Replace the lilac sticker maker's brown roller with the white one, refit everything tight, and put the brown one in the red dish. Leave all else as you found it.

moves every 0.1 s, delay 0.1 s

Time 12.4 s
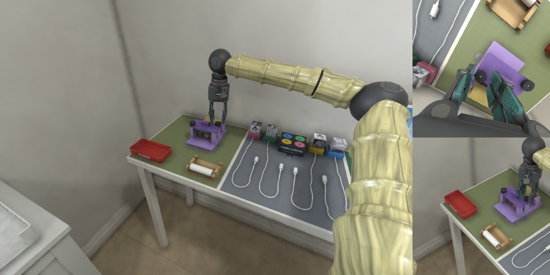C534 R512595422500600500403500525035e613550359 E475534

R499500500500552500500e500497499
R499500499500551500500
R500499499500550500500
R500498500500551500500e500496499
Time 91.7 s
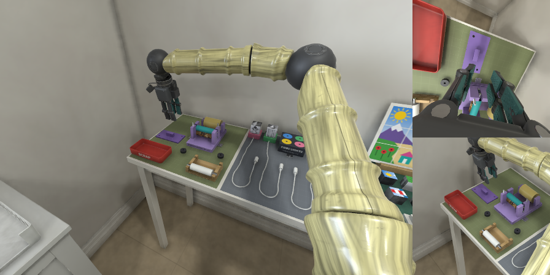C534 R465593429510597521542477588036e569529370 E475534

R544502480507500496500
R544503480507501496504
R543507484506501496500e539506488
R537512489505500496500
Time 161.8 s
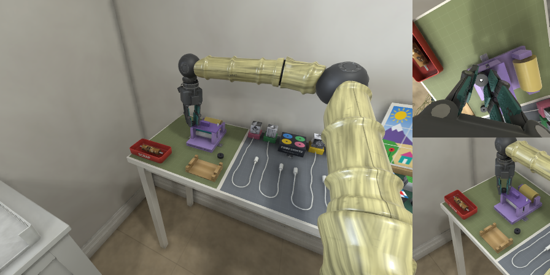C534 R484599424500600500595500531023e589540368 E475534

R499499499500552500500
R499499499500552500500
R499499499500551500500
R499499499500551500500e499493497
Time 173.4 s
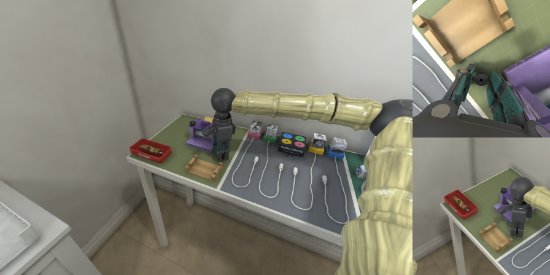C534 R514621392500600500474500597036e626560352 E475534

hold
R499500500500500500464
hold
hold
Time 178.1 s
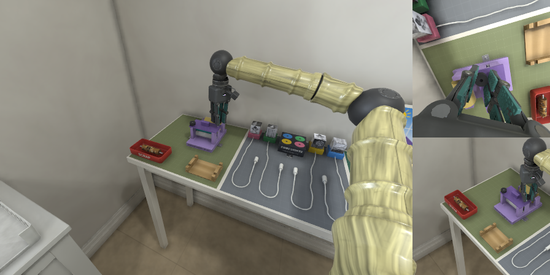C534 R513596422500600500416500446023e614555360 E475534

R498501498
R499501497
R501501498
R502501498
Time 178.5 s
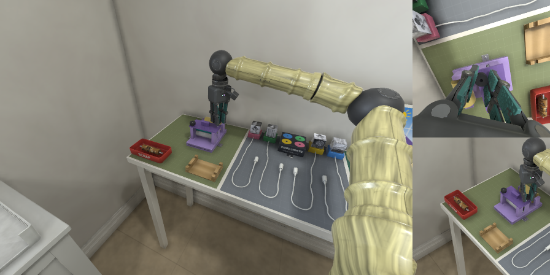C534 R513596422500600501415500447023e614555359 E475534

R502501499499500499500
R502501500
R502501501
R501501501
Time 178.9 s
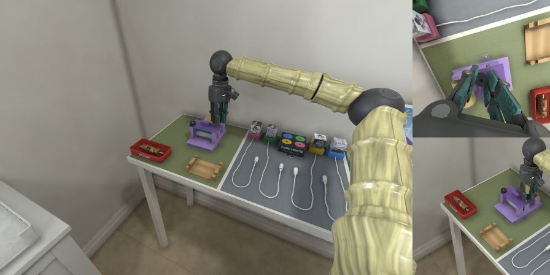C534 R513596422500600500416500446023e614555360 E475534

R500501500
R500502499
hold
hold
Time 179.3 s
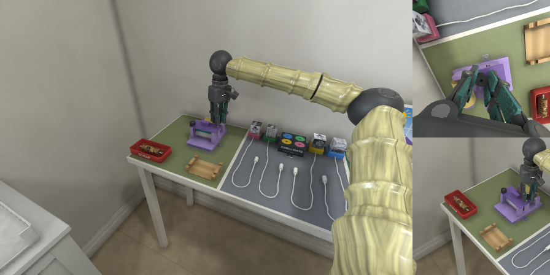C534 R513596422500600500416500447023e614555360 E475534

R501504499
R500506499
R500508499
R500508500499503499500
R501503499499521500500
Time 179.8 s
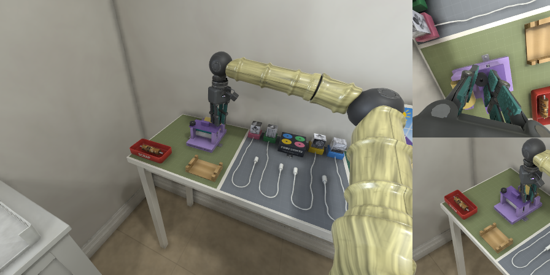C534 R513598422500600501416500446023e614555360 E475534

R501500499500540500500
R501500499500548500500
R501500499500550500500e501499499
R501500499499550500500
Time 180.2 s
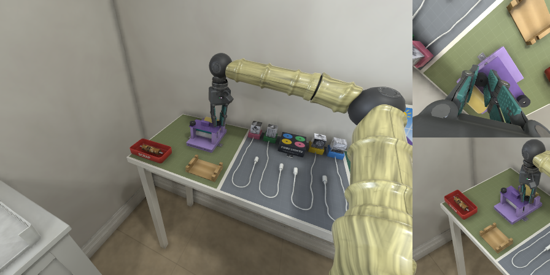C534 R513598422500600500400500493023e614554359 E475534

R501500499499550500500
R501500499500550500500
R501500499500549500500e501498499
R501500499500550500500
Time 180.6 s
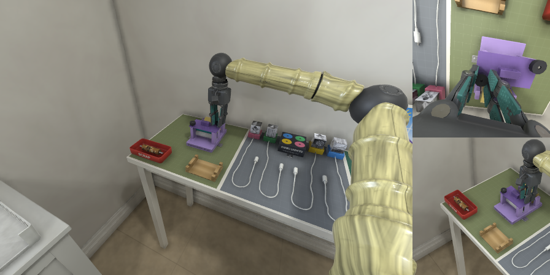C534 R513598422500600500423500563023e614552359 E475534

R501500499500550500500
R501500499500550500500
R501500499499550500500e501498499
R501500499499550500500
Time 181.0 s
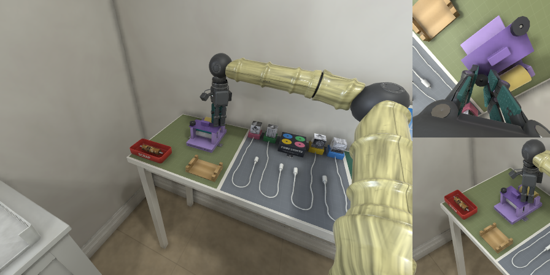C534 R513599422500600500487500599023e614551358 E475534

R501500499500550500500
R501500499500550500500
R502500499499550500500e500498499
R502500499500550500500
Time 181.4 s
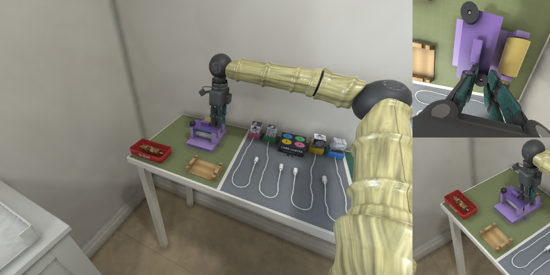C534 R513599422500600500558500581023e614549358 E475534

R502500499500550500500
R501500499499550500500
R501500499499552500500e500497499
R501500499500553500500
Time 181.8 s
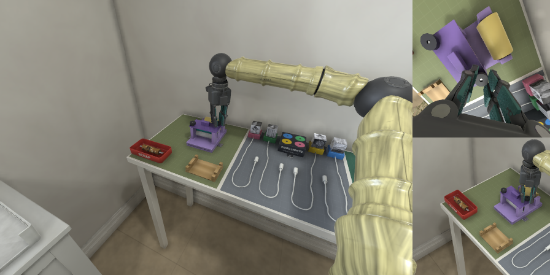C534 R513599422500600500598500520023e614547357 E475534

R502500499500553500500
R502500499499552500500
R502500499499552500500e500496499
R502500499500553500500
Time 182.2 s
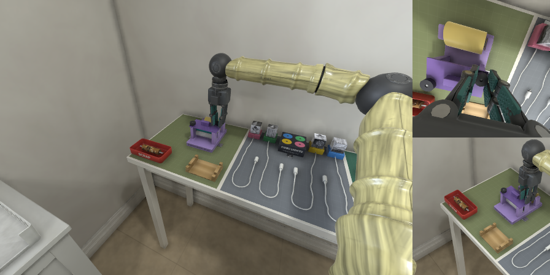C534 R513599422500600500583500444022e613544357 E475534

R502500499500553500500
R502500499500554500500e499494498
R502500499500552500500
R502500499500547500500
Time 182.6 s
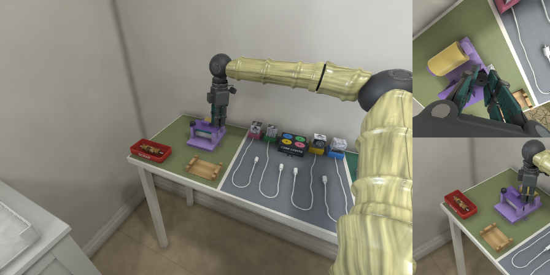C534 R513599422500600500518500402022e613542356 E475534

R502500499499528499500
R502500499499510499500
hold
hold
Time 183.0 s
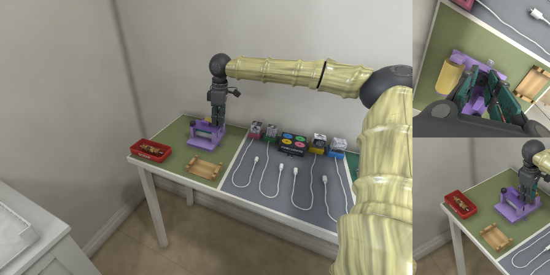C534 R513599422500600500474500403022e613540355 E475534

R502500499500500500512
hold
hold
R498500500
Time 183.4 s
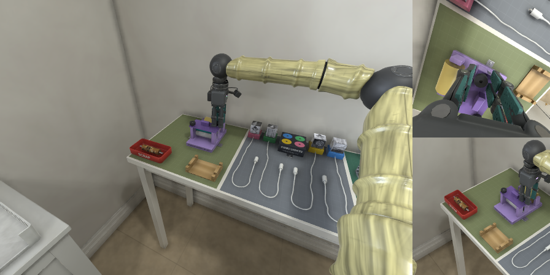C534 R513599422499600501474500404035e613540355 E475534

R497498500e498502502
R498490500500498499500e497500502
R498485500500492500500
R498489499500474500500
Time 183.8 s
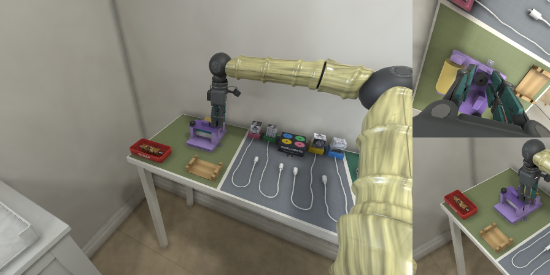C534 R512597422500600500475500403035e612540356 E475534

R499496499500458500500
R500500500500452500500
R500500500500450500500
R500500499500450500500e501507502
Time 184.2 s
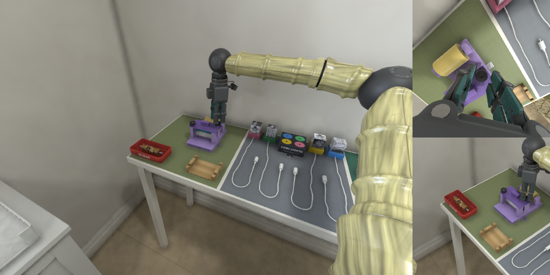C534 R512595422500600500529500404035e612541356 E475534

R500500499500451499500
R500500499500450499500
R499499499500450500500e501508502
R499500499500451500500
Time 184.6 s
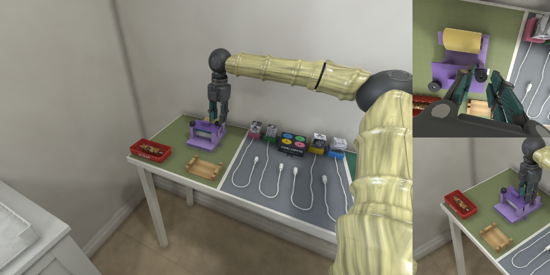C534 R512595422500600500587500451035e612543357 E475534

R499500500500451500500
R499499500500450500500
R499499499500450500500
R500500499500451500500e501507502
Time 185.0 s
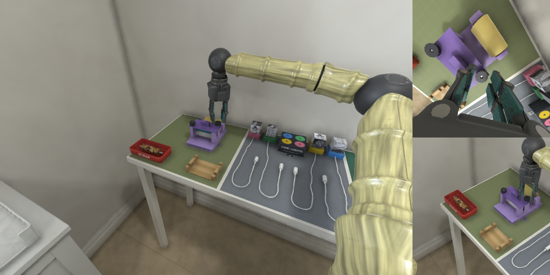C534 R512594422500600500597500524035e613545358 E475534

R500501500500450500500
R500500500500450500500
R499499499500450500500
R499499499500451500500e500507502
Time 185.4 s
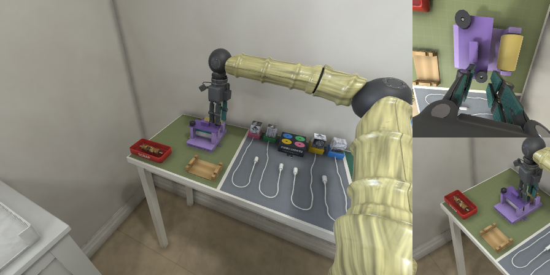C534 R512595422500600500554500584035e613548358 E475534

R500500500500450500500
R500500500500450500500
R499499500500450500500
R499499499500451500500
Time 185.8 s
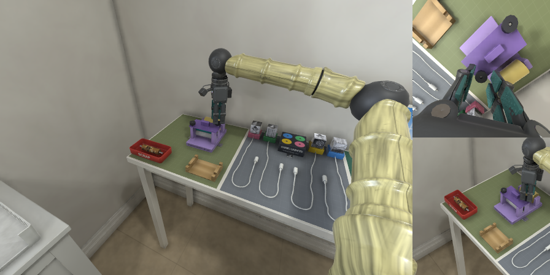C534 R512595422500600500481500598035e613550359 E475534

R499500499500450500500
R500500500500450500500e500507502
R500500500500450500500
R500500499500450500500
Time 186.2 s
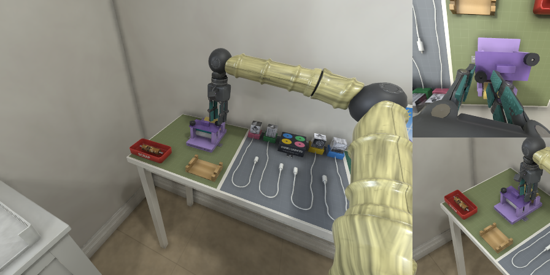C534 R512594422500600500419500558035e613552359 E475534

R499499499500450500500
R499499499501450500500
R499500500501450500500e500507502
R500500500500451499500
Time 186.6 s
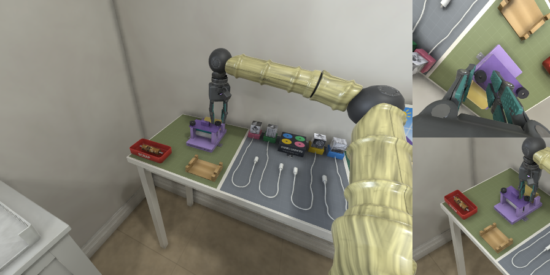C534 R512594422500600500401500485035e613553360 E475534

R499500500500451499500
R499501499500457500500
R500506499500475500500
R500510500500490500500
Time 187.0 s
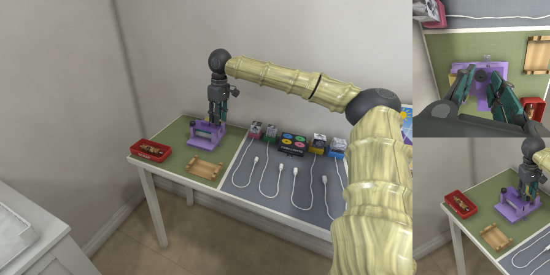C534 R512595422500600500435500424035e613556360 E475534

R499508500
R499503499
hold
R500500500
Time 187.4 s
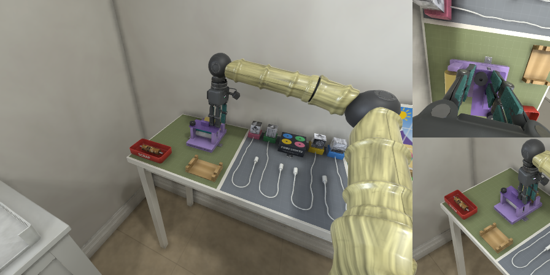C534 R512598422500600500442500419035e613557360 E475534

hold
hold
R499499499500500500465
hold
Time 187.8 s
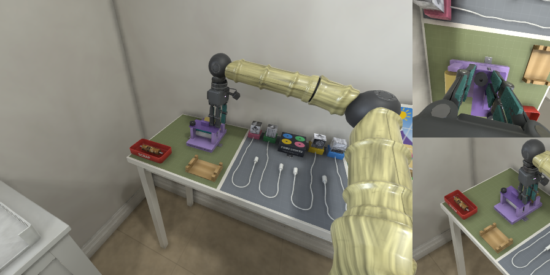C534 R512598422500600500442500419035e613557360 E475534

hold
hold
hold
R498500499
R498500499500508500500
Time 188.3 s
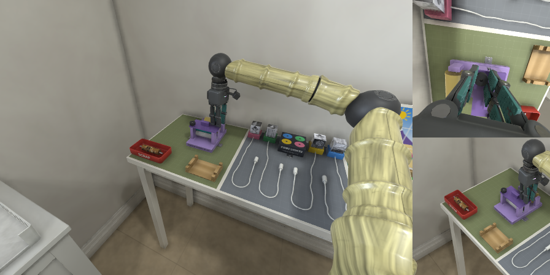C534 R512598422500600500442500419023e613557360 E475534

R498500499500527500500
R498500499500543500500e500500500
R498500499500549500500
R498500499500551500500
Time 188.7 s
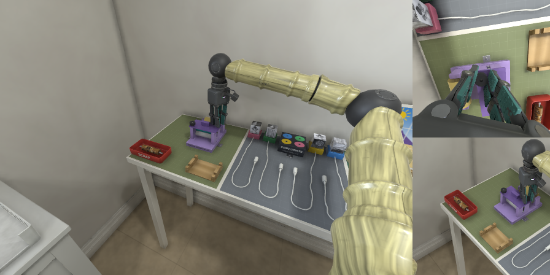C534 R512598422500600500417500444023e613556360 E475534

R498500499500550500500
R498500499500550500500
R498500499500549500500e499498500
R498500499500550501500
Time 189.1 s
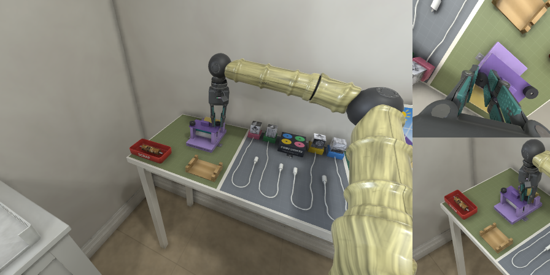C534 R512599422500600500401500517023e613554360 E475534

R499500499500551501500
R499500499500550500500
R499500499500550500500e499498500
R498500499500550501500
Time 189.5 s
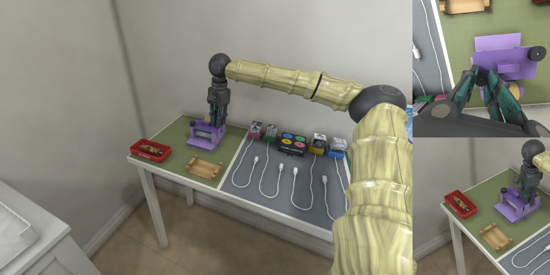C534 R513598422500600500439500579023e613552359 E475534

R499500499500550501500
R499500499500551500500
R499500499500552500500e500497499
R499500499500552501500
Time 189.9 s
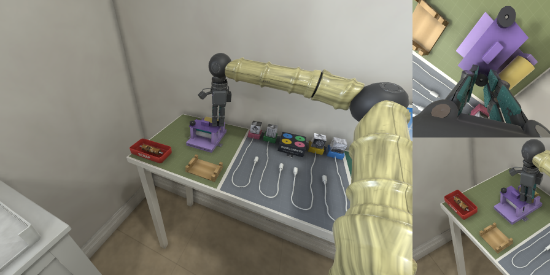C534 R512598422500600500512500599023e613551359 E475534

R499500499500552500500
R499500499500552500500e499497500
R499500499500552500500
R499500500500553500500
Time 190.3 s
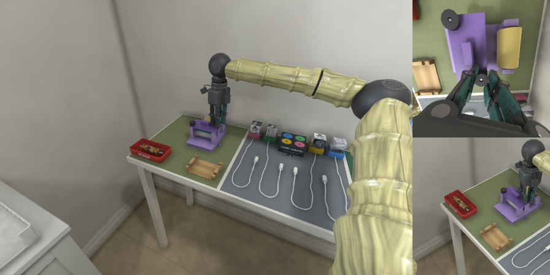C534 R512598422500600500578500562023e613549358 E475534

R499500499500552500500
R499500499500552501500e500497499
R499500500500552501500
R499500500500552500500
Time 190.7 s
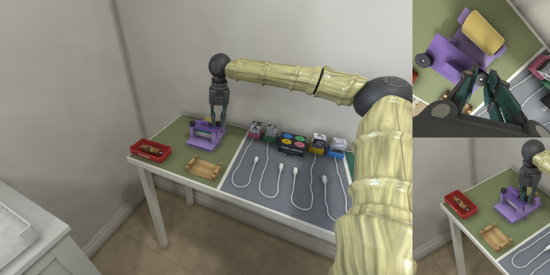C534 R512599422500600500599500487023e613547358 E475534

R499500500500552500500e500496499
R499500500500552500500
R499500500500552500500
R499500500500552500500
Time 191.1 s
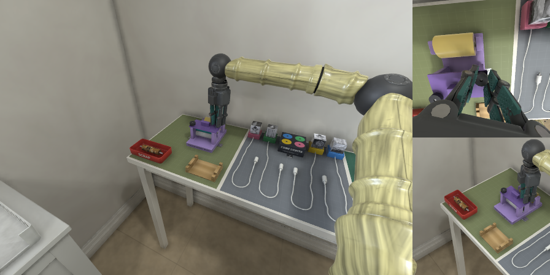C534 R512599422500600500561500420022e613545357 E475534

R499500499501552500500e500496498
R499500499501551500500
R499500500500537500500
R499499499500515500500
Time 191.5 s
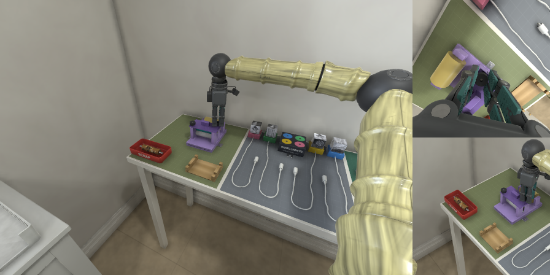C534 R512599422500600500486500401022e612542356 E475534

hold
hold
R499499499500500500512
hold
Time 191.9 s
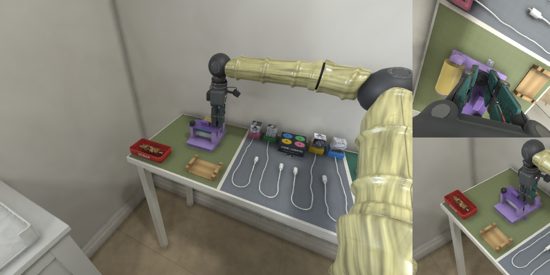C534 R512599422500600500473500404022e612541356 E475534

hold
R500500500
R500498500500499500500
R500491500500498500500
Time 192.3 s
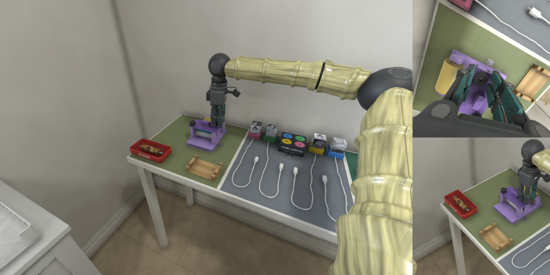C534 R512599422500600500473500404035e612541356 E475534

R499486499500490500500
R499490499500472500500
R500497500501457500500e502507502
R500500500500451500500
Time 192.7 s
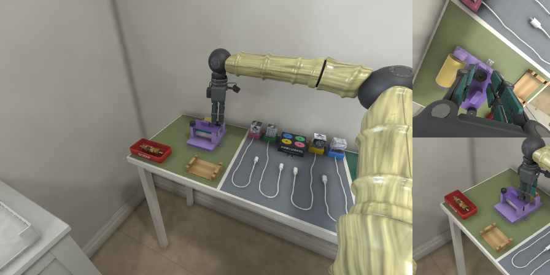C534 R512595422500600500493500400035e612540356 E475534

R500500499500450500500
R499499499500450500500
R499500499500450500500e501508502
R499501500500450500500
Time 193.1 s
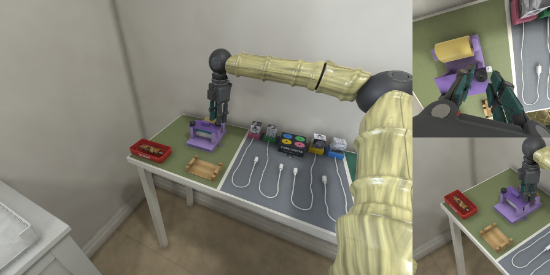C534 R512595422500600500564500423035e613543357 E475534

R500500500500450500500
R499499499500451500500
R499499499501451500500
R499500500500450500500e501508502
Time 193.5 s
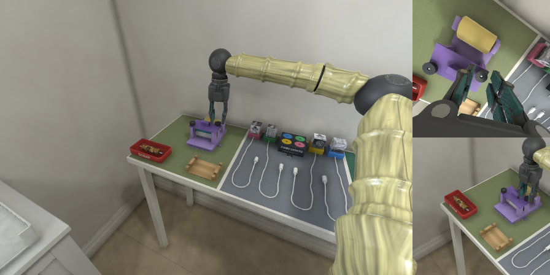C534 R512595422500600500599500488035e613546358 E475534

R500500500500450500500
R500500500500450500500
R500499499500450500500
R499499499500451500500
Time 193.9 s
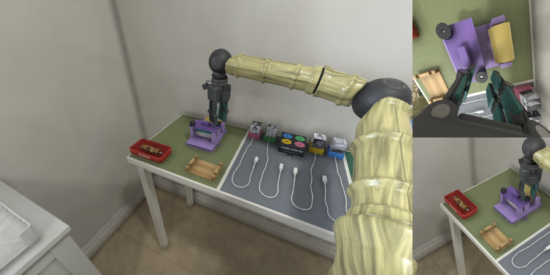C534 R512595422500600500580500560035e613548358 E475534

R499500500500450500500e500507502
R500500500500450500500
R500500499500451500500
R499499499501451500500
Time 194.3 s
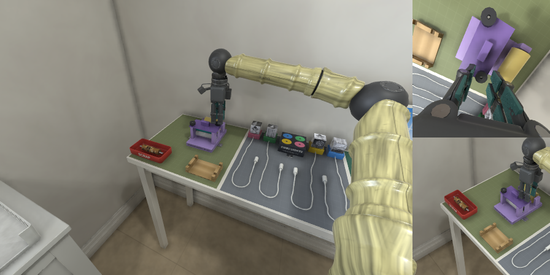C534 R512595422500600499507501600035e613551359 E475534

R499499499501450500500
R499500500500450500500e500507502
R500500500500450500500
R500500500500450499500
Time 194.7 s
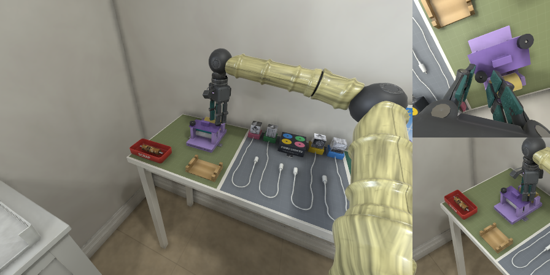C534 R512595422500600500436500577035e613553360 E475534

R499499499500450499500
R499499499500450500500
R500500500500451500500e501506501
R500500500500450500500
